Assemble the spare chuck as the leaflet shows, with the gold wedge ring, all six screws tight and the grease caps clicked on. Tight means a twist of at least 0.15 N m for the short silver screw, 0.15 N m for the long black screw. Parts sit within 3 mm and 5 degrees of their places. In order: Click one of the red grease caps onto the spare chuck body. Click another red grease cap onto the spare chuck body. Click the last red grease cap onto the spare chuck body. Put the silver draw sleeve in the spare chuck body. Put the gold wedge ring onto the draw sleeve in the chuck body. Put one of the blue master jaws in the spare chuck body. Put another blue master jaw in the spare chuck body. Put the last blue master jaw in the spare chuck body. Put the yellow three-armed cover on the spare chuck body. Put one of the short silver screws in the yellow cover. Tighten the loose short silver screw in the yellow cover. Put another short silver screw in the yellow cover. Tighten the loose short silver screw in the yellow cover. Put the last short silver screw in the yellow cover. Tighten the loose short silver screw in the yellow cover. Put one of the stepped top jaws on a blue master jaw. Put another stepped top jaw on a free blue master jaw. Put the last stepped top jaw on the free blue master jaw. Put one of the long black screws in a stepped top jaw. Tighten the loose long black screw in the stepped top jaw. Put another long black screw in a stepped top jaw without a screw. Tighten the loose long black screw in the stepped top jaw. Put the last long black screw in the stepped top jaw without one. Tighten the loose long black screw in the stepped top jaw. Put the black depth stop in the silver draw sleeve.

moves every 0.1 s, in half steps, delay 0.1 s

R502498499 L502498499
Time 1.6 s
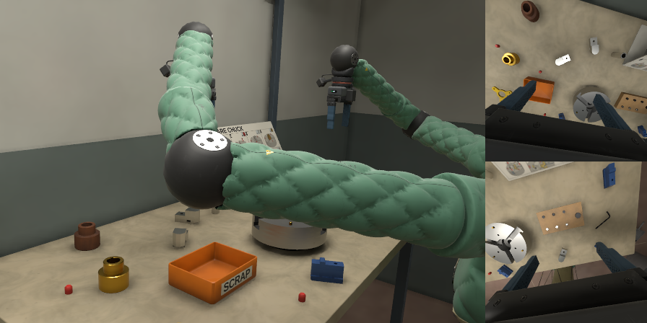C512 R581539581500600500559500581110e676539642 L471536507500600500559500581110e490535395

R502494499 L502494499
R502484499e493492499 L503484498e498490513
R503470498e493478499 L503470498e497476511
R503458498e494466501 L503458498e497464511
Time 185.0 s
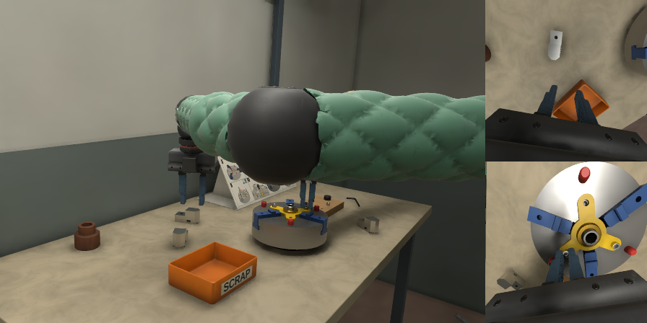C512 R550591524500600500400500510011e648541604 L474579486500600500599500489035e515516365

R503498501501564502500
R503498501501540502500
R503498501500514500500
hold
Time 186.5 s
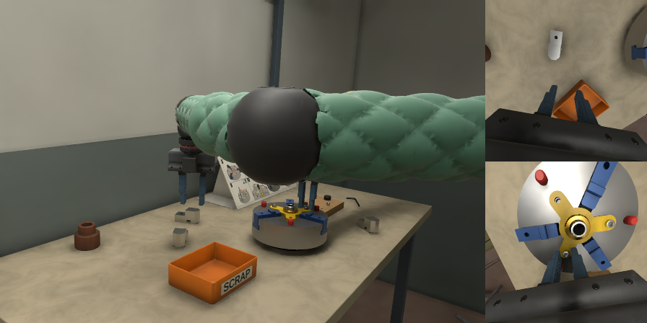C512 R550591524500600500414500551020e648542604 L474579486500600500599500489035e515516365

R510466517500474500500
R519472533500452500500
R529482550498430501500
R534490559498416501500
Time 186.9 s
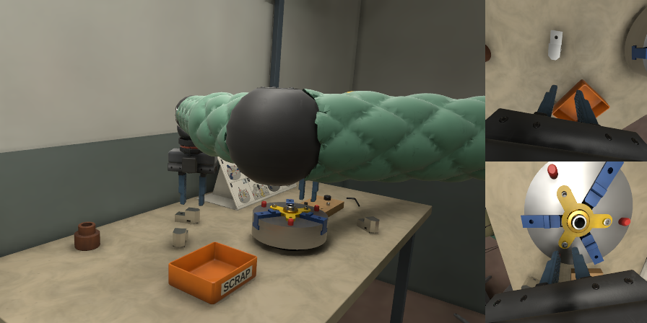C512 R552585527500600500406500533024e651539606 L474579486500600500599500489035e515516365

R534496564500408500500
R533500562500406500504
R534504564500406500500
R534504564500408500503e547488522
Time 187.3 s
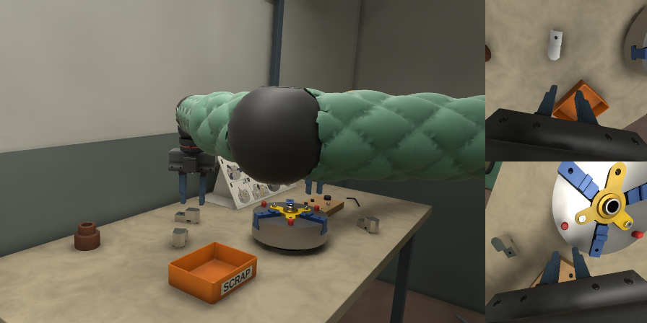C512 R559585541500600499405500467024e662536613 L474579486500600500599500489035e515516365

R536504563500406500500e549488521
R536504563500406500500e550494520
R534508564500406500500e549496518
R534510564500406500500
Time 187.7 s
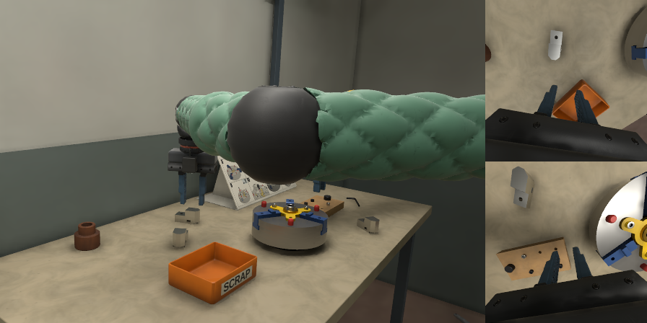C512 R566586554501600500449500414027e675533618 L474579486500600500599500489035e515516365

R534510564500406500500
R534512564500406500504
R534514564500406500500
R533518562500408500505
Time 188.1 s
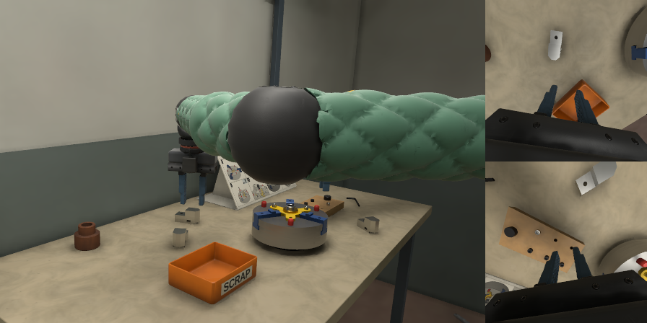C512 R572589568501600500517500402027e687531622 L474579486500600500599500489035e515516365

R533524562500410500500e542500509
R531528554498420501500e533498506
R522528538498444501500e520506503
R513524518500470500500e504512500
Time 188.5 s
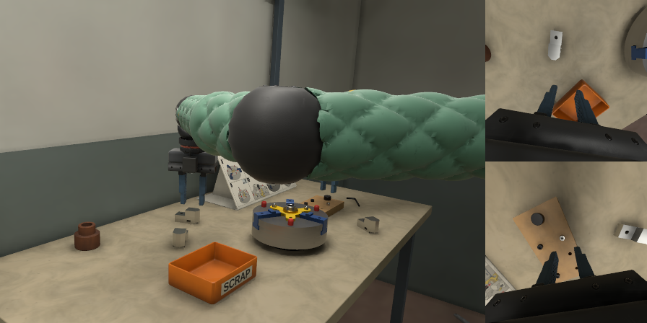C512 R579595581501600500574500433032e698531624 L474579486500600500599500489035e515516365

R504514507e495510499
R503504501500496500500e489510497
hold
R503496501
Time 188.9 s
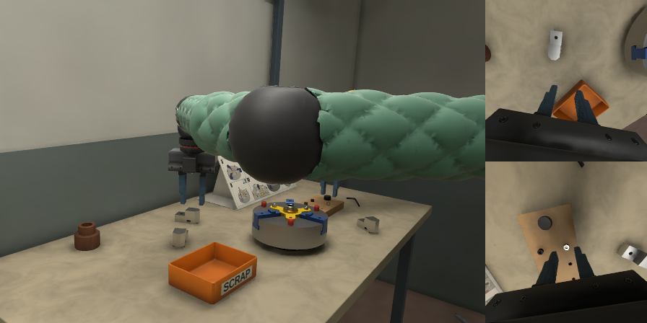C512 R580598584501600500583499444032e700532624 L474579486500600500599500489035e515516365

R503498501
R503508501
R502520499501502502500
R502530499
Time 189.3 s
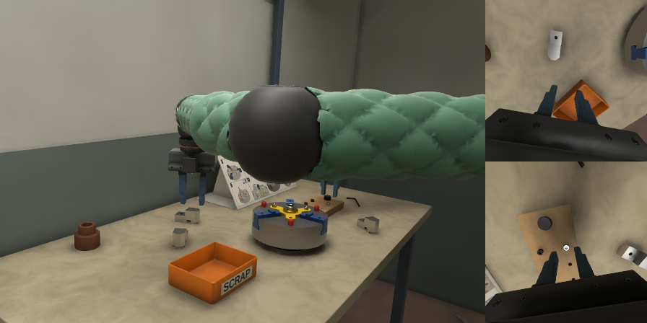C512 R580599584501600500583499444032e700532624 L474579486500600500599500489035e515516365

R502532499
R502524499
R503514498
R502504499
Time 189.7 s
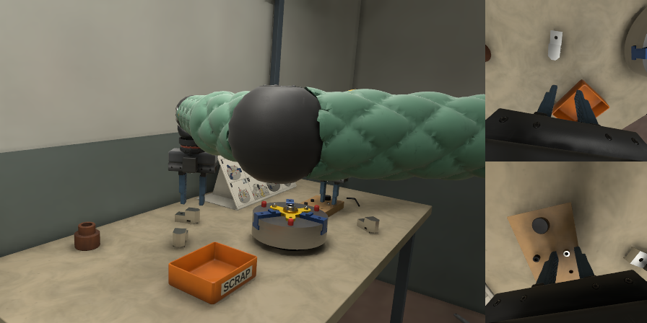C512 R580606584500600500582500443032e700535624 L474579486500600500599500489035e515516365

hold
hold
R503496498501500502468
hold
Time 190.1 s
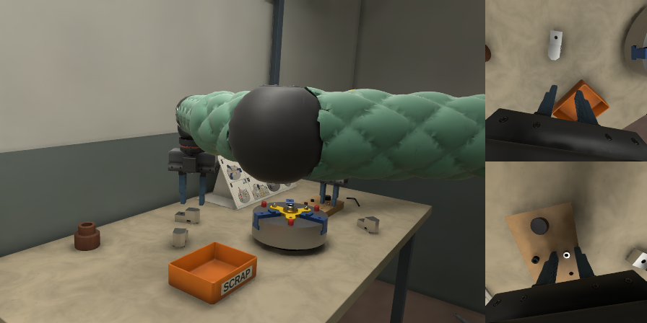C512 R580607584500600500582500443032e700536624 L474579486500600500599500489035e515516365

R503498501500500500500
hold
hold
R502498499
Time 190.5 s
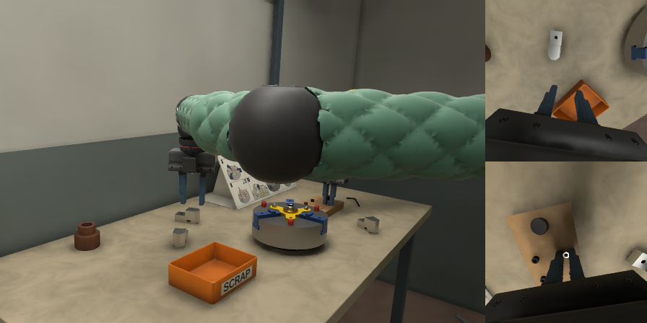C512 R580607584500600500582500443012e700536624 L474579486500600500599500489035e515516365

R502496499
R502488499
R502474499
R503456501
R503444501
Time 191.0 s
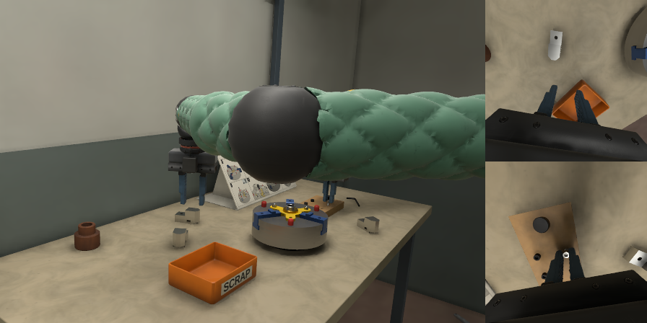C512 R580603584500600500582501443012e700535624 L474579486500600500599500489035e515516365

R502450499
R502466499
R503482501
hold
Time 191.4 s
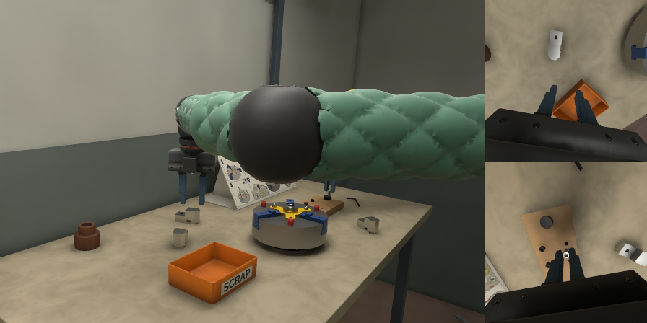C512 R580595584500600500582501443012e700531624 L474579486500600500599500489035e515516365

hold
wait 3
R501498497
hold
hold
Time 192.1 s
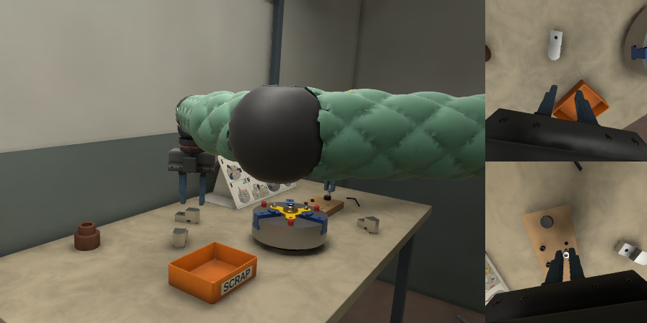C512 R580594584500600500582500443012e700531624 L474579486500600500599500489035e515516365

hold
R502482496500498500500
R499466489500492500500
R485454469500472500500
R472450447500450500500e443480493
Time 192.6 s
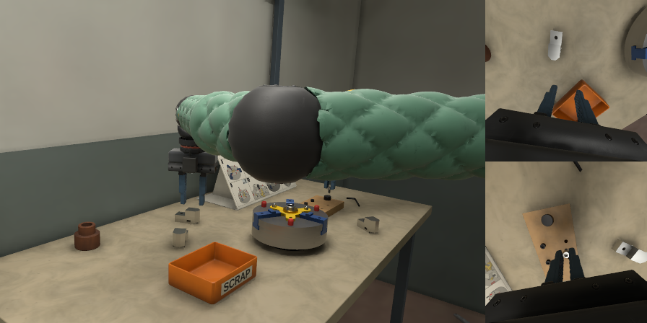C512 R580591583500600500584501445012e700530624 L474579486500600500599500489035e515516365

R458460423500430500500e421480487
R452474408500416500500
R449484402500412500500
R450488404500412500500
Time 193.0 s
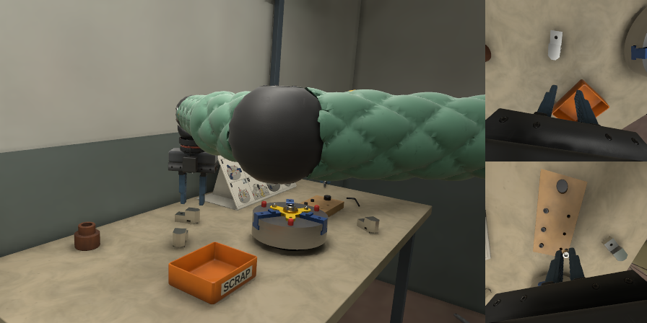C512 R571583568500600500600500491012e686525622 L474579486500600500599500489035e515516365

R450486404500410500500
R451486406500410500500
R451486406498412501500
R452486408498412501500
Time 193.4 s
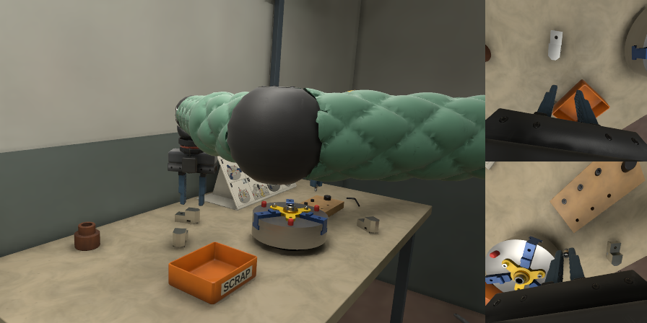C512 R560581547500600500583500556012e666525616 L474579486500600500599500489035e515516365

R451486406500410500500e405496451
R450488404500410500500e405492446
R449488402498410501500
R451492406498412501500
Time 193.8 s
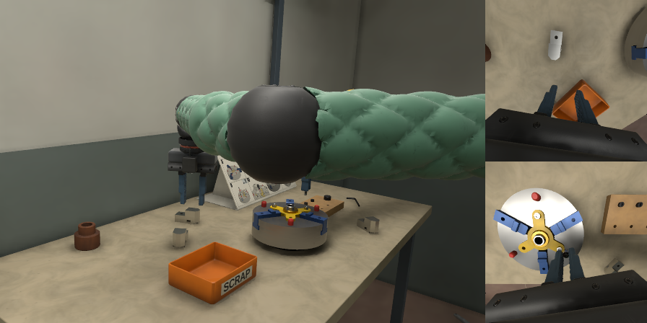C512 R548579526500600500530500595012e647523606 L474579486500600500599500489035e515516365

R456502419501422502500
R466516432501434502500
R481524458499458503500
R494524481498480501500
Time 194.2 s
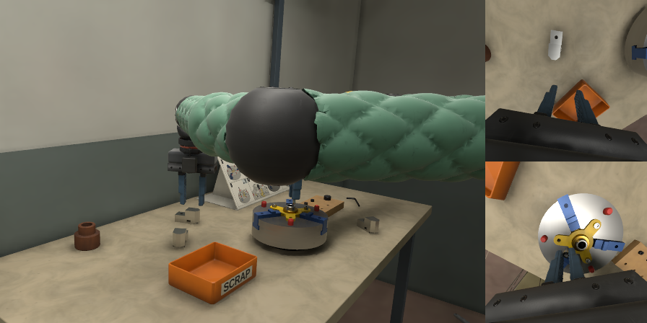C512 R538580508501600500471500596012e631523594 L474579486500600500599500489035e515516366

R500514496
R502504499500498500500
hold
hold
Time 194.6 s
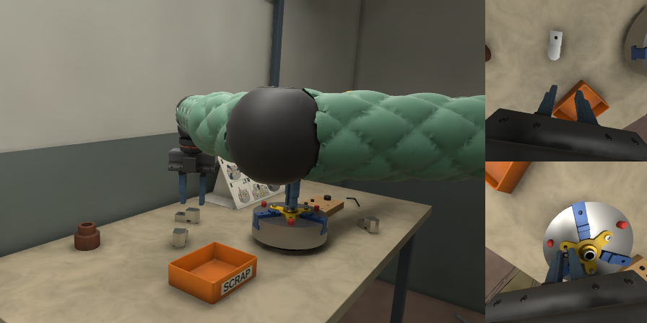C512 R537584505500600500463500593012e629525592 L474579486500600500599500489035e515516366

R503506498
R504516500501500502500
R504520500
R504518500
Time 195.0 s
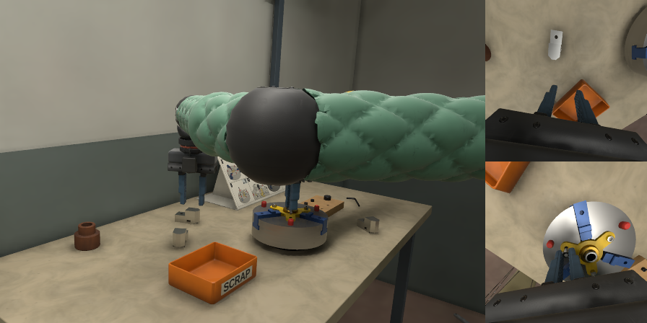C512 R537586505500600500462500593012e629526592 L474579486500600500599500489035e515516365

R503514501
R503510501
R503504501
hold
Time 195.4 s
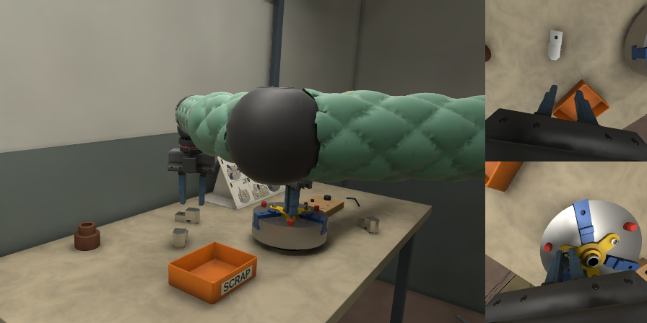C512 R537590505500600500462500593012e629528592 L474579486500600500599500489035e515516365

hold
R503500501500546500500
R503500501500590500500
R503500501500606500500
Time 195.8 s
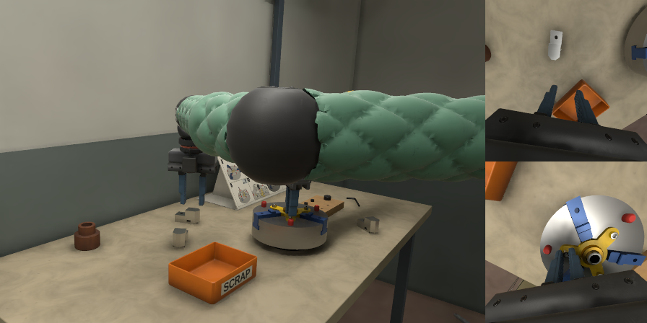C512 R537590505500600500485500599012e629528592 L474579486500600500599500489035e515516365

R503500501500608500500
R503500501500612500500
R504500500500612500500
R504500500500610500500
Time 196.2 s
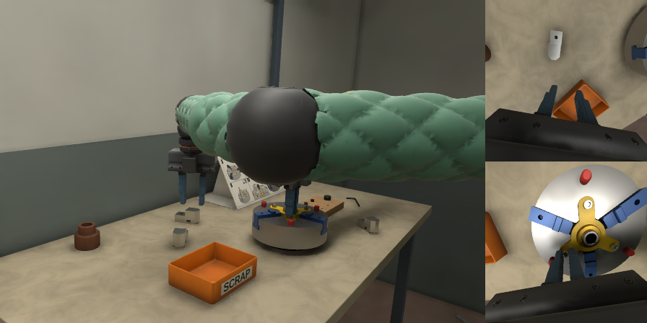C512 R537590505500600500561500580012e629531592 L474579486500600500599500489035e515516365

R504500500500610500500
R504500500500612500500
R504500500500610500500
R504500500500612500500
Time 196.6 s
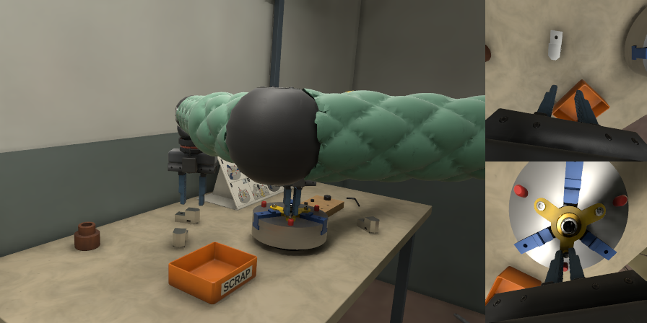C512 R537590505500600500600500510012e630534592 L474579486500600500599500489035e515516365

R504500500500608500500
R504500500500608500500
R504500500500610500500
R504500500500610500500
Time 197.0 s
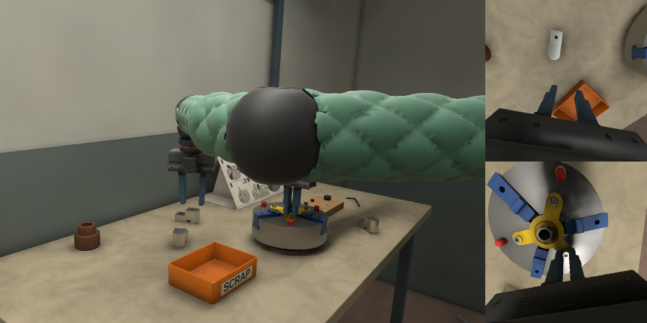C512 R537590505500600500576500435012e630538591 L474579486500600500599500489035e515516365

R504500500500612500500
R504500500500612500500
R504500500500610500500
R504500500500608500500
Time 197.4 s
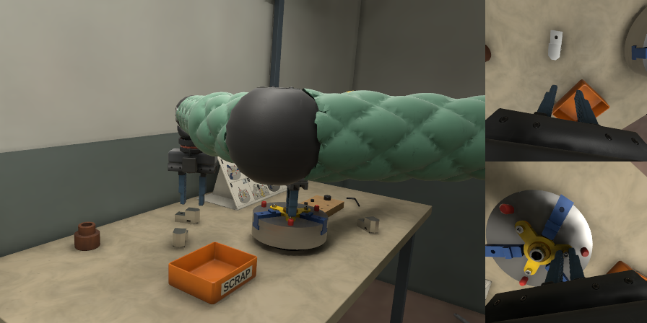C512 R537590505500600500503500400012e631543591 L474579486500600500599500489035e515516365

R504500500500608500500
R503500498500612500500
R503500498500610500500
R503500498500610500500
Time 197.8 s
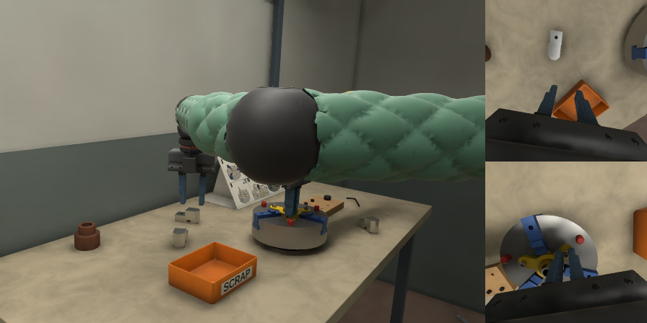C512 R537590505500600500429500429012e631548589 L474579486500600500599500489035e515516365

R504500500500608500500
R504500500498610501500
R504500500498610501500
R504500500500610500515
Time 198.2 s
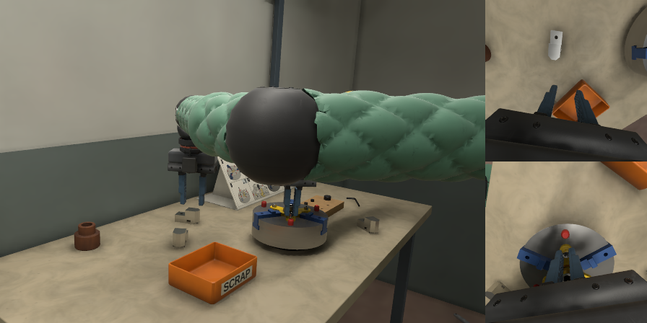C512 R537590505499600500400499502012e631553588 L474579486500600500599500489035e515516365

R503500498499578498508
R503500498498534501500
hold
R503496501500500500500
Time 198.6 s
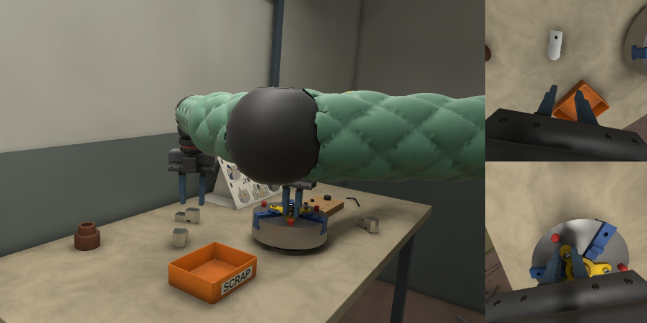C512 R537591505499600500411499546020e632558586 L474579486500600500599500489035e515516365

R503494501500466500500
R503492501500420500500
R504492502500396500500
R503494501500390500500
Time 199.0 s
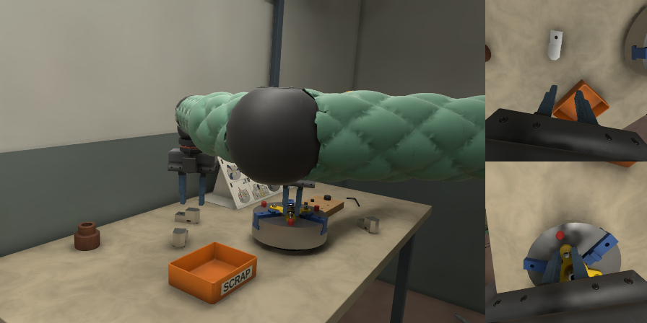C512 R537590505500600500400500509020e632556587 L474579486500600500599500489035e515516365

R503496501500392500500
R503496501500390500500
R503496501500392500500
R503496501500394500500
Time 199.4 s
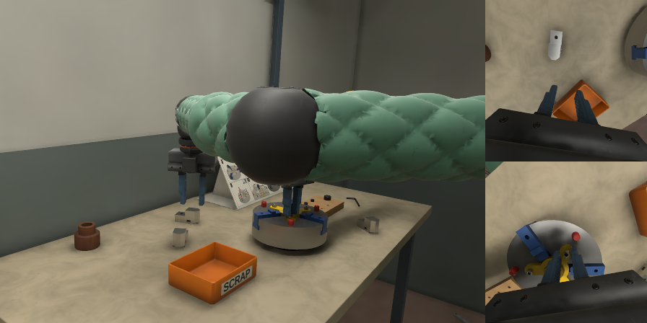C512 R537590505500600500426500433020e631549589 L474579486500600500599500489035e515516365

R504496500498392501500
R504496500498390501500
R503496501500392500500
R502498499500390500500
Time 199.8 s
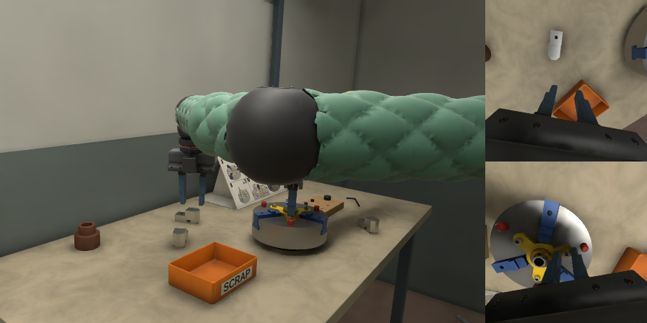C512 R537590505500600500497500400020e631544590 L474579486500600500599500489035e515516365

R502498499500392500500
R503496501500394500500
R504496500500390500500
R503496501498390501500
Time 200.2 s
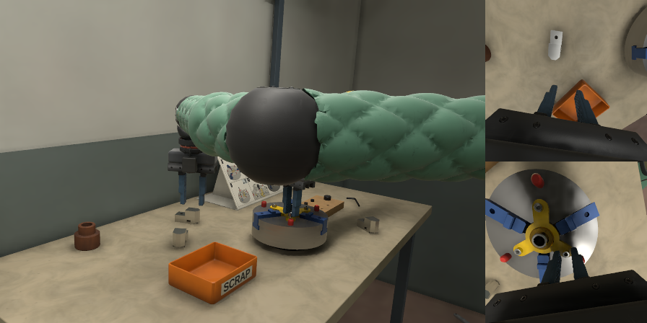C512 R537590505501600501571500430020e630539591 L474579486500600500599500489035e515516365

R503496501498392501500
R503498501500390500500
R503498501500392500500
R502496499500390500500
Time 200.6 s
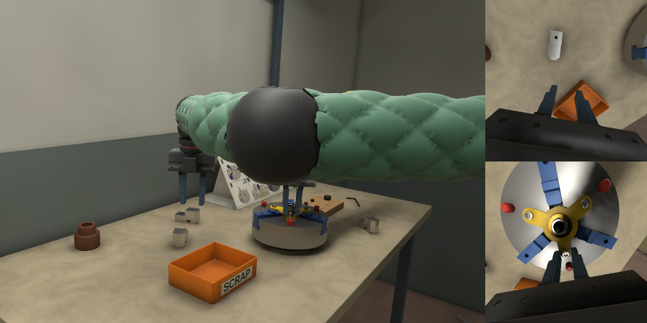C512 R537590505500600501600500503020e630535591 L474579486500600500599500489035e515516365

R503496501500390500500
R504496500500390500500
R504496500500392500500
R502496499500392500500
